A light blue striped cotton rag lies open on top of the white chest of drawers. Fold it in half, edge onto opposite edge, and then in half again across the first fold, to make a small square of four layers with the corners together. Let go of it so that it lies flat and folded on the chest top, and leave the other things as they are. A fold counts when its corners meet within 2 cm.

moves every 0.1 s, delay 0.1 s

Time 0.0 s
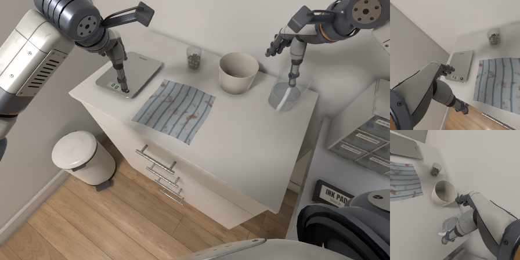C558 R556580347500600499475501597096t515488623i521606624m504606625r487607622l472604602e605556278 L456582346500600500524500403096t515512623i521394624m504394625r487393622l472396602e416561278

hold
Lm500502500
Li498500500m500519499r500511501l500502501
Li496500500m500544485r500542494l502524507
Li495500500m501555462r502563467l506554496
Lm502541456r503551448l507561468
Li498500500m502518469l505539455
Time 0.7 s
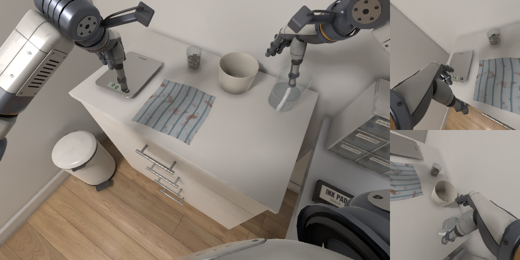C558 R556580347500600499475501597096t515488623i521606624m504606625r487607622l472604602e605556278 L456582346500600500524500403073t515512623i516395624m505452591r489457591l477450598e416561278

Lm501504487l501511465
Lm500501494l500500486
Lm500500496r500499495l501500495
Rm500498500 Lm500500497l501499496
Ri498500500m500481499r500489501l500498501 Lr500500498l501500498
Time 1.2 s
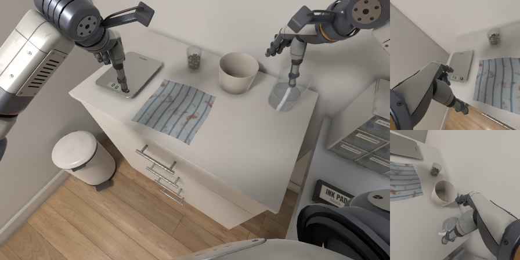C558 R556580347500600499475501597096t515488623i521606624m504605625r487606622l472604602e605556278 L456582346500600500524500403072t515512623i515395624m506457575r490460567l479461560e416561278

Ri496500500m500456485r500458494l502476507 Lr500500499l500499499
Ri495500500m502445462r502437467l506446496
Rm502459456r503449447l507439468
Ri498500500m502482469r502477457l505461455
Rl501489465
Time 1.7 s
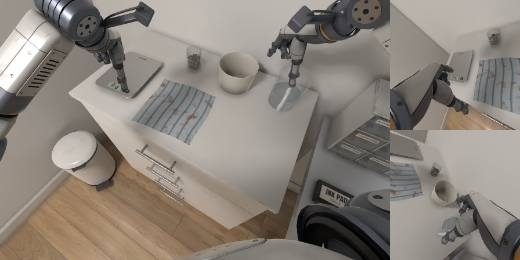C558 R556580347500600499475501597071t515488623i516604624m506544581r490539574l479538577e605556278 L456582346500600500524500403072t515512623i515395624m506457575r490460566l479461560e416561278

Rm500499494l500500486
Rm500500495r500500498l501500496
R500497500r500500498l501500498 L500497500
R500491500r500500498l501500498e500491500 L500491500e500491500
R500483500r500500498e500482500 L500483500e500482500
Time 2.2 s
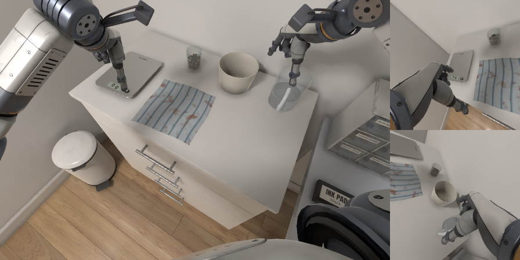C558 R556579347500600499475501597072t515488623i515605624m506543574r490539569l479538562e605556278 L456581346500600500524500403072t515512623i515395624m506457575r490460566l479461560e417561278

R500477500r500500498l500500499e499479501 L500477500e500478500
R500474500e499479502 L500473500e501476501
R500475500l500501499e499478502 L500474500e501476501
R500479500r500501499e500478500 L500479500e500479500
R500480500e501478499 L500481500e500480499
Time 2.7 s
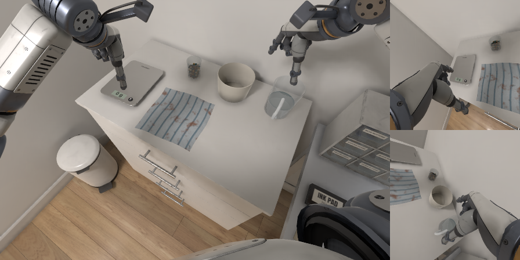C558 R556578347500600499475501597072t515488623i515605624m506543574r490540567l479539560e605556278 L456580346500600500524500403072t515512623i515395624m506457575r490460566l479461560e417561279

R500485500e502478497 L500486500e499482498
R500493500e501487498 L500493500
Re500496500
hold
hold
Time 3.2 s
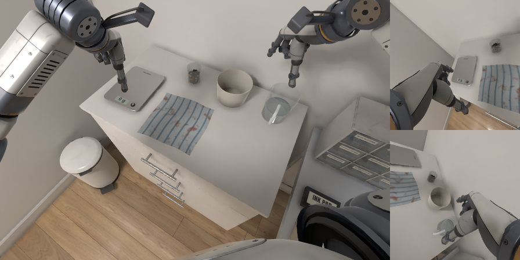C558 R556580347500600499475501597072t515488623i515605624m506543574r490540566l479539560e605556277 L456582346500600500524500403072t515512623i515394624m506457575r490460566l479461560e416561278

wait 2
R499500500
R497501500500501502500
R494502499499502504500
R490503499498502506500
R486504499498503509500
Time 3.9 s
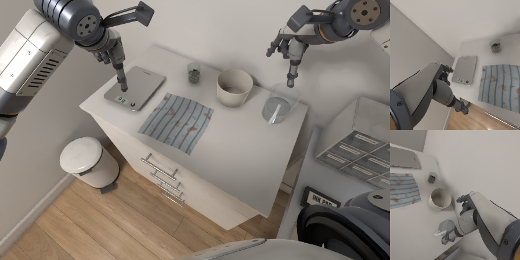C558 R554580347496600498477501597072t515488623i515605624m506543574r490540566l479539560e605557278 L456582346500600500524500403072t515512623i515394624m506457575r490460566l479461560e416561278

R484505498497504511500
R481505497496505513500e500502499
R477506497495507515500e500503499
R475506496494508517500e499505500
R473505495492508519500e499506500
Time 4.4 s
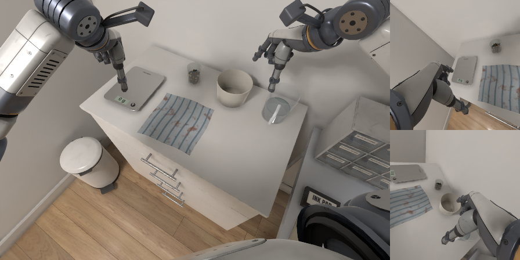C558 R543583345472596492487504599072t515488623i515605624m506543574r490540566l479539560e604559278 L456582346500600500524500403072t515512623i515394624m506457575r490460566l479461560e416562278

R470504493490509522500e498507500
R468503492488511523500e498507500
R468503491486512525500e498510498
R468501491484513526500e497510499
R468499491481513527500e497508500
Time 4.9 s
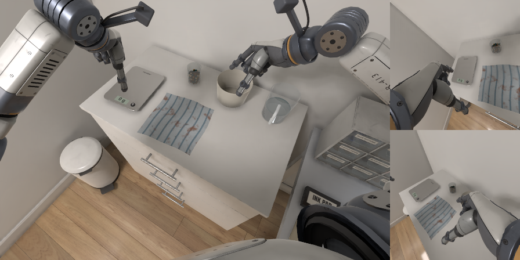C558 R522584340428568483503527596072t515488623i515605624m506543574r490540566l479539560e603564278 L456582346500600500524500403072t515512623i515394624m506457575r490460566l479461560e416561278

R469497490478514528500e497510499
R471496490475515529500e497511497
R473494491473515530500e497511497
R475493492470515530500e496512497
R478493493467515530500e496512496
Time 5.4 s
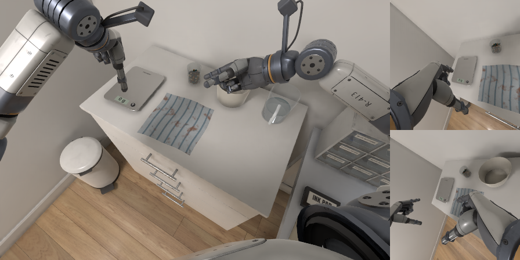C558 R507580336402517486501567574072t515488623i515605624m506543574r490540566l479539560e601570277 L456582346500600500524500403072t515512623i515394624m506457575r490460566l479461560e416561278

R481493494464515530500e496512495
R484494495462515530500e497512495
R487495497460514530500e497512494
R490497498458513531500e496512493
R493500499456513531500e496512492
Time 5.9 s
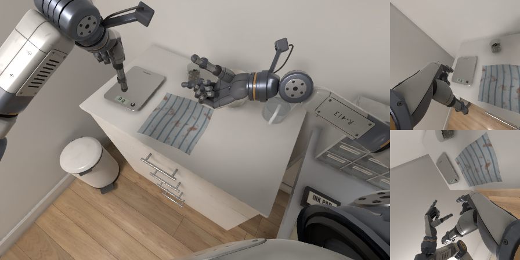C558 R497574334413460529461592510072t515488623i515605624m506543574r490540566l479539560e599576274 L456582346500600500524500403072t515512623i515394624m506457575r490460566l479461560e416561278

R495503499455512531500
R497505499455510530500
R498508499454509530500
R499510499453509531500e495512490
R500512498454508531500e494514488
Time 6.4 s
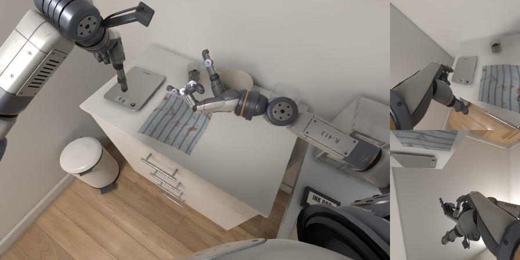C558 R497578336448469580416538461072t515488623i515606624m506543574r490540566l479539560e597583269 L456582346500600500524500403072t515512623i515394624m506457575r490460566l479461560e416561278

R501513497456508530500e495512489
R501515496456508530500e496510489
R501516495457507531500e496510489
R501518494457507531500e496509488
R501516493461507530500e496508489
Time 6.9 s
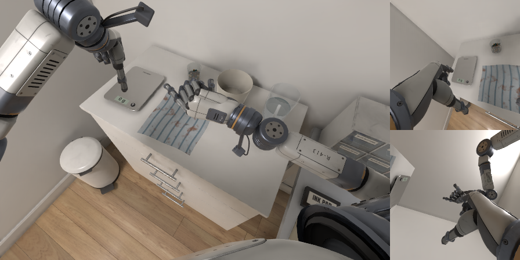C558 R499587335465515593411463472072t515488623i515606624m506543574r490540566l479539560e595588263 L456582346500600500524500403072t515512623i515394624m506457575r490460566l479461560e416561278

R501516492462508529500e496507489
R501516492464508528500e496507489
R501515492467508527500e496506489
R502514492469508526500e497505490
R502514492471508524500e497505490
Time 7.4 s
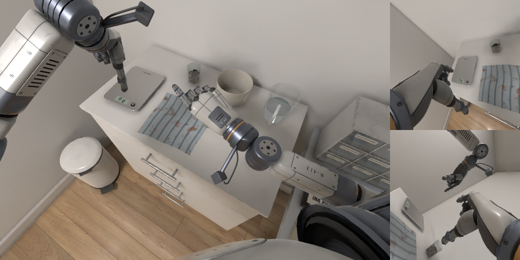C558 R499598329457556571449420532072t515488623i515606624m506543574r490540566l479539560e593592257 L456582346500600500524500403072t515512623i515394624m506457575r490460566l479461560e416561278

R502513492474508522500e497504491
R502512493477508521500e497504492
R502511493479508519500e497503492
R502510494481508517500e497502493
R502508494483507515500e498502494
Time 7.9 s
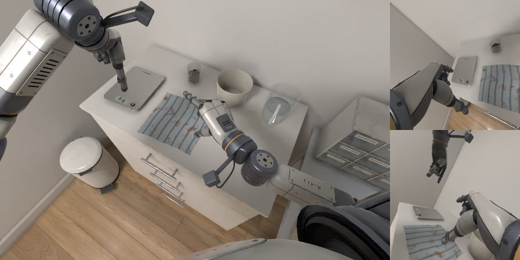C558 R500605324443564552486431571072t515488623i515606624m506543574r490540566l479539560e591594252 L456582346500600500524500403072t515512623i515394624m506457575r490460566l479461560e416561278

R502508495485506512500e499502495
R502507496488505510500e499502496
R501505497491504509500e499501496
R501504497493503506500e499501497
R501503498495503504500e499500498
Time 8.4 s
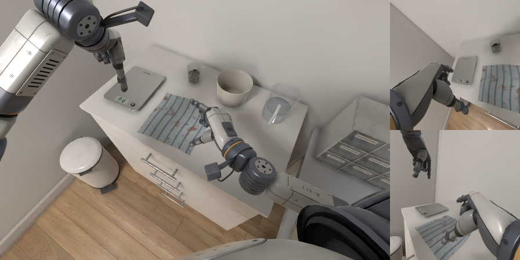C558 R500608322436563543505447584072t515488623i515606624m506543574r490540566l479539560e591594249 L456582346500600500524500403072t515512623i515394624m506457575r490460566l479461560e416561278

hold
hold
hold
R498505500495502496500t500502501i500498501 L499514498499507500500t500498501i500502501
R497511500490503492500t500512501i500489501 L498527497499514500500t500488501i500511501
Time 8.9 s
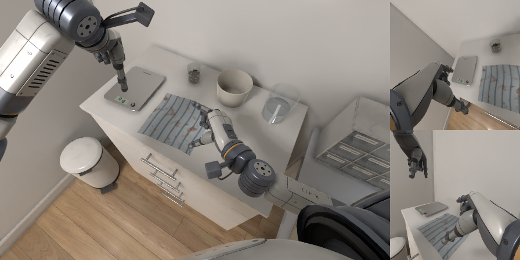C558 R500609322436564543507449586072t515488623i515605624m506543574r490540566l479539560e590595251 L456582346500600500522500403072t515512623i515395624m506457575r490460566l479461560e416563277

R496514500488504490500i500488501 L497533497499516500500i500512501
R496515500487504489500t500513501i500487500 L498534496499517501500t500487501i500513500
R496515500487504489500i500488500 L499534496499517501500i500512500
R496516499487505489500t500506498i500486500 L498535496499518500500t500494498i500514500
R496516499487505489500t500509499i500493500 L497534496498517500500t500491499i500507500
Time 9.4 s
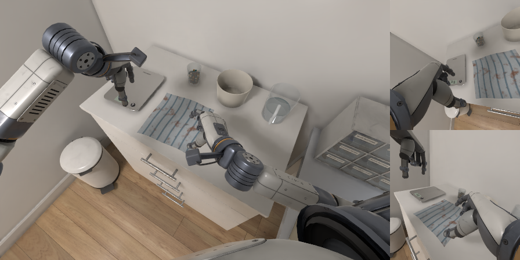C558 R499619321456585528506471596044t515504625i516584625m506543574r490540566l479539560e581600259 L454603344499600497487497401044t515496625i516416625m506457575r490460566l479461560e411571269

R496515500487504489500t500511500i500495500 L498534496498517500500t500489500i500505500
R496515501487504489500t500505500i500494500r500500499 L498534496499517500500t500495500i500506500m500500499l500500499
R496516500487504489500t501517499i502479497m500500498r500500497l500500498e474508517 L498534496499517500500t501483499i502521497m500500497r500500497l500500498
R496516499487504489500t500503500i500499500m500500501r500500499l500500499e474506517 L498534496499517500500t500497500i500501500m500500499r500500499l500500499
R496516500487504489500t500512499i500492499m500500499 L498534496499517500500t500488499i500508499
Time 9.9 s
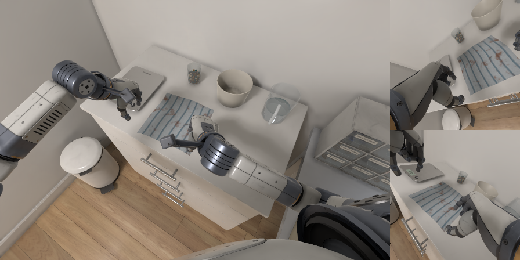C558 R497627320474596511509491599021t516519624i517568624m506543573r490540565l479539559e567605268 L453619342498600495459495409021t516481624i517432624m506456573r490460565l479461559e410576264

R496515500488504490500t499495500i498510501m500500501r500500501l500500501 L498532496499517501500t499505500i498490501m500500502r500500501l500500501
R497513500490504491500r500500501 L499527497499514501500r500500501
R498508500494502495500 L500516498500508500500
L500505499500503500500
hold
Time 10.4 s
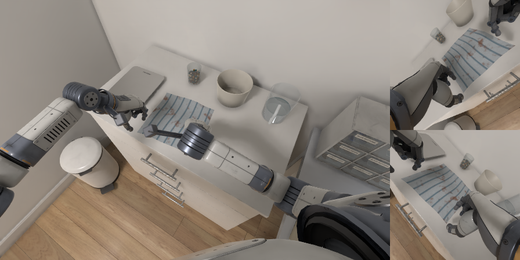C558 R496633319489599495514507599029t514517624i515577625m506543574r490540566l478539559e558606272 L453633340496600495439493421029t514483624i515423625m506457574r490460566l479461560e412579263

R500500500500500500500
R500502500 L500502500
R500510501 L499511500
R500519501500499500500 L499519500500499500500
R500520501 L499520500
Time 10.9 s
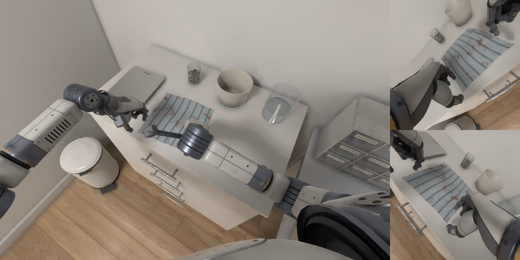C558 R496636319489599494514507599029t514516624i515577625m506543574r490540566l478539559e559606271 L452636340496600494440493421029t514484624i515423625m506457574r490460566l479461560e413580263

R500515501 L499515501500499500500
R500513500 L500513500
R500511500 L500511500
R500506500 L500506500
L500502500
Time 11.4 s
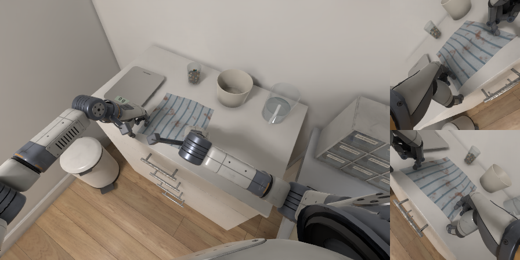C558 R496644319489599495514507599029t514516624i515577625m506543574r490540566l478539559e559607269 L452643340496600495440493420029t514484624i515424625m506457574r490460566l479461560e415583263

hold
Li500498501
hold
R500503500i501501501
R500505501 Li500497500
R500505500
Li500497500
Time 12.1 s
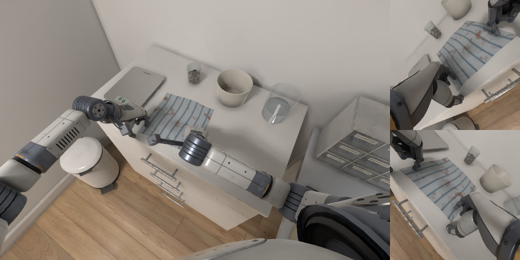C557 R496644320489599496514506599029t514516624i515575625m506543574r490540566l478539559e559607269 L452643340496600495440494420029t514484624i515423625m506457574r490460566l479461560e415583263

Ri500504500
hold
R499505498 L499502499
R494504490i500504501 L497503495
R489505482499499500500i500504501 L494504490500500500500i500497500
R486506477504500499500e494504490 L491506486503500497500
R486508475509501498500 L490507485507500494500i500501500e484502475
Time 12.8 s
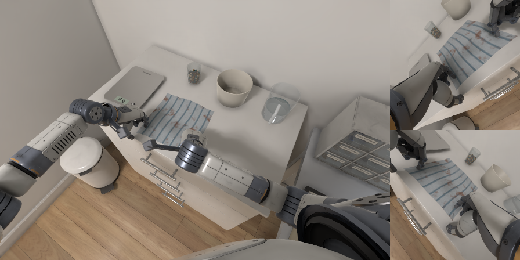C557 R492644313490599502514499599032t514516624i515583626m506543574r490540566l478539559e558608266 L450644337500600500440500420032t515484624i515418625m506457574r490460566l479461560e411583259

R490509480512501497500i501496500 L491508487511500491500i501503500
R493509486515501497500i501494500 L493509489513501490500i501504500
R495510490517502497500i501493500 L494509491514501489500i501505500
R495509491517502498500i501492500 L495508491514500489500i500506500
R495509491517501498500i501491500 L495508492514500489500i500506500
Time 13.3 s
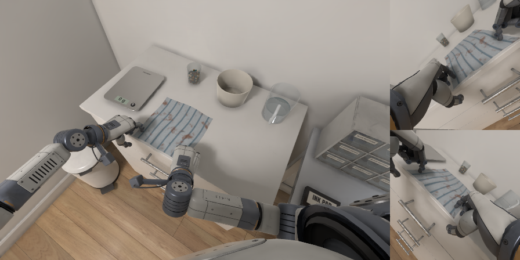C557 R489647308495594534517467593032t514516624i515581626m506543574r490540566l478539559e555610258 L448647333520595526443532424031t515484624i515420625m506457574r490460566l479461560e407587244

R495509492517501497500 L495508493514500489500i500506500
R496509492517502497500i500492499 L495508494515500489500
R496509492517502497500i500497499 L495508494515500489500i501502500
R496508494517502498500t501511499i501488498m500500499r500500499l501500499 L496508495515500489500t501491499i501510499m500500499r500500499l500500499
R496507496516502498500t501512499m500500498r500501498l501500498 L498507496514500490500t502478496i502522495m500500497r500500497l501500497
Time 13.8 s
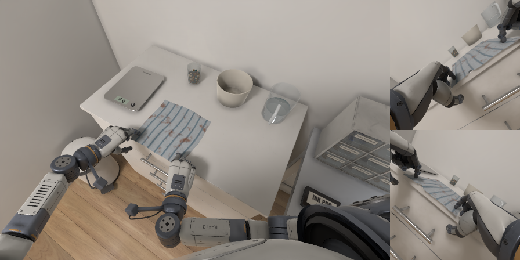C557 R487649306501579561517440578029t515518624i515580625m506543574r490540566l478539559e549611254 L446649331536580548452560436028t515483624i515422625m506457574r490460566l478461559e419600234

R497505498510501499500t501511499i501487499m500500497r500500497 L499505497509500494500t503467491i504534490
Rt500503500i500492500r500501498l500501498 L499504498t500506501i500498500m500500501r500500501l500500501
R499503500t500492501i500498500m500500502r500500502l500500502 Li500491502l500500502
Ri500498500r500500502l500500502 Li499486503
Rr500500502 Li499493501l500500501
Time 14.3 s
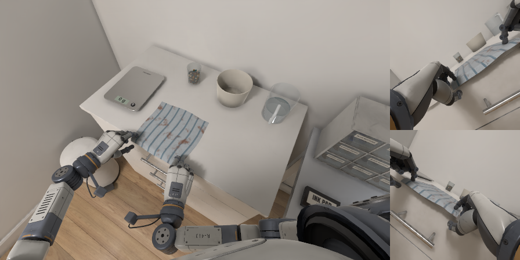C557 R487650306502573569517432571026t515520624i515578625m506543574r490540565l479539559e546611253 L446650330540574554456568441026t515480624i515421626m506457574r490460566l479461559e423603233

Rr500500501
Ri500495500 Li500501500
Rt500504500i501496500 Lt499498500i500504500
R501502502t500505500i501495500m500500498r500500497l500500498 L500500501i501505500
R501501503m500500497 L501499502t500496501i501505500
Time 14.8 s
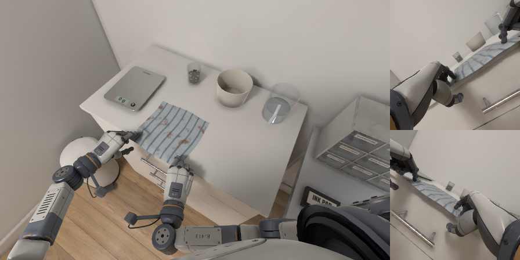C557 R487650306502573568517432572024t516522624i515578625m506543574r490540565l479539559e546611253 L446650330540574554456567441026t515480624i515421626m506457574r490460566l478461560e423603234

R501500503t500503500m500500497r500500497l500500497e501500506 L501499502i500506500
R500500503i500495500m500500497r500501498 L501499502t500497500i500506499
R500500503t500502500m500500497r500501498l501501498 L501499502t500497500i500506500
R501500503t500502500i500495500r500501498 L501499502t500495500i500506500
R501499503t499502499 L501499502
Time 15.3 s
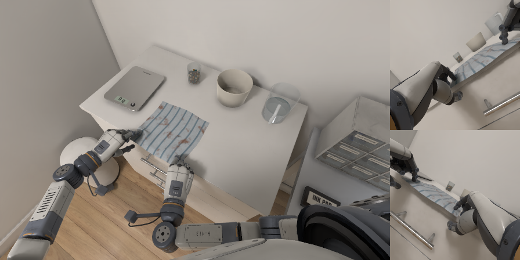C557 R487649307502573568517433572019t516525624i515575625m506543569r490541561l479540555e547611255 L447649331540574554456567441018t515475625i515427626m506457574r490460566l478461560e423603234

R500498502t499503499i500495499 L502498502t500495500i500507500
R497495501 L503495503i500507500
R496493501t500502500 L503493503t500496500i500507500
R497493501500500500500t500501501i500492501m500500506r500499505l500499505 L501493501t500499499i500504499
R498494500i500498501 L501494499t500495498i501506498m500500498r500500499l500500499
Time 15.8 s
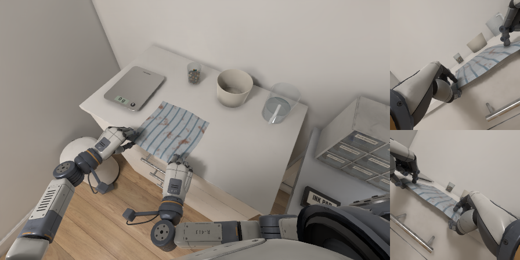C558 R486646307502574568517433572012t515528624i515567625m506543571r490541564l479540558e547611255 L448646332540574554456567441008t515469624i515436625m506457574r490460566l478461560e422602233

R499495500t500502501i500497501 L501495499t500496500i501506500m500500501r500500501l501500500
R499496500t500503500i500494500 L500496500t500498501i500503501m500500501
R500497500t500504500i500494500 L499498500t500499501i500503501m500500501r500500501
Rt500504500i500493500 L499499499t500496500i501506500
R500500499t500504500i501493500 Lt500495500i501507500
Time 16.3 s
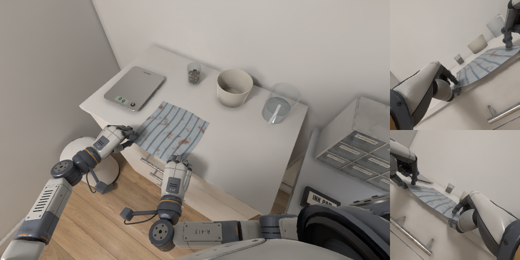C558 R486645307502574568517433572004t515533624i515560626m506543574r490540566l479539560e547611255 L448644332540574554456567441000t515464625i516443626m506457574r490460566l479461560e421602232

Rt500504500i501493500 Lt500495500i501507500
R499501499t500504500i501493499 L499501499t499500500i501507499
R499501499t500504500i501493499 Lt500498499i500504499
Rt500504500i501494499 Lt500494498i500506498m500500498r500500498l500500499
R500501499t500504500 L500501500m500500497r500500497l500500498
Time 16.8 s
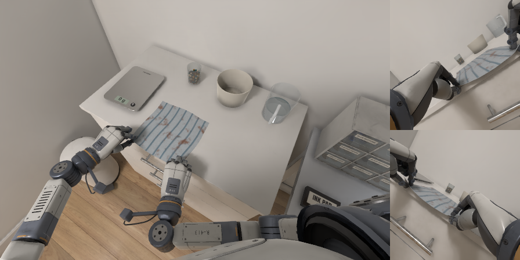C558 R485645307502573568517433572000t515537625i517552626m506543574r490540566l479539560e547611255 L447644332540574554456567441000t515463625i517449626m506457573r490460565l479461559e421602232

Rt500506500i501495499 Lm500500497l500500497
Rt500507499 Lm500500497r500500497
Rt500506499i500497499 Lm500500497l500499498
Rt500508498i500493498m500500498r500500499l500500498 Lr500499498
Rm500500497r500500497 Ll500499499
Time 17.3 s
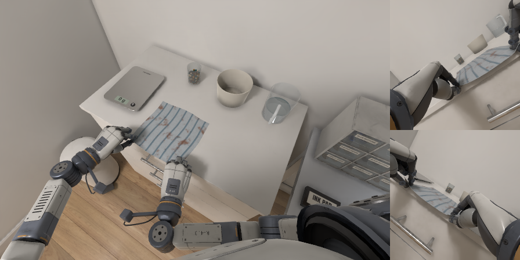C558 R485645307502574568517433572000t515538626i516553626m506543573r490540565l479539559e546611255 L447644332540574554456567441000t515463625i517449626m506456569r491460562l479460556e421602232

R501494501498500500500i501492498m500500497l500500497 L500494501498500502500
R503483502494499501500t501507497m500500497r500500497 L500484503494500505500r499499499
R504476503491499501500m500500497l500500498 L501475505491500507500
R504473504490499501500r500501498l500501498 L502471506489500508500e461465510
R504470505489499502500 L502470506488500508500e460457518
